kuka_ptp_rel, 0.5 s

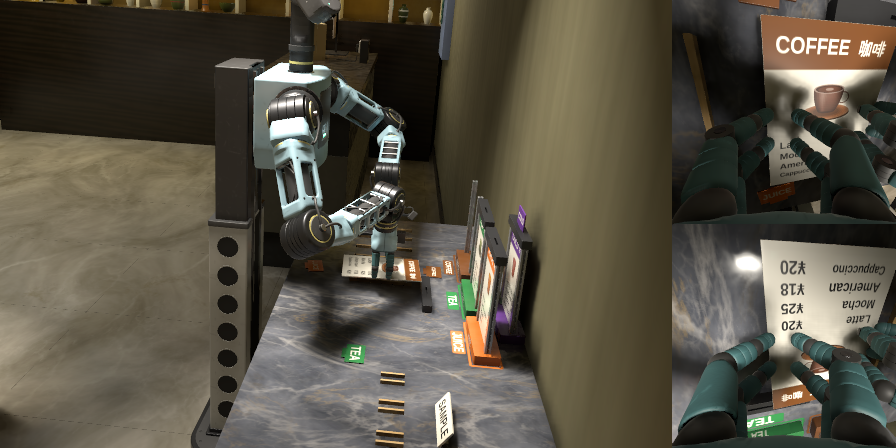R joints 13 39 -53 124 40 -87 -32, 298 -82 53, -1 22 -98, -6 97 22, 15, tips 18 -17 132, 19 15 131, -19 15 131, -19 -17 132. L joints 58 37 -101 122 -129 67 5, 291 35 53, 1 -22 -98, 6 -97 22, 17, tips 19 15 131, 19 -19 132, -19 -19 132, -19 15 131. Torso joints 731. Base. Camera 332 -1782 782, -9 94 -34, 99 11 5

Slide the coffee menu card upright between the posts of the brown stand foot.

R: PTP_REL {A1 3.25, A2 -9.74, A3 -4.65, A4 -3.79, A5 -4.57, A6 -4.07, A7 4.52}
R: GRIP(0.4)
R: SET_thumb({thumb_x 0.0, thumb_y 0.9, thumb_z -0.8})
R: SET_ring({ring_x 0.0, ring_y 1.0, ring_z -0.1})
L: PTP_REL {A1 1.12, A2 10.93, A3 -0.63, A4 5.53, A5 1.12, A6 -2.31, A7 -5.61}
L: GRIP(1.1)
L: SET_index({index_x 0.0, index_y 2.1, index_z -1.5})
L: SET_middle({middle_x 0.0, middle_y 3.5, middle_z -2.3})
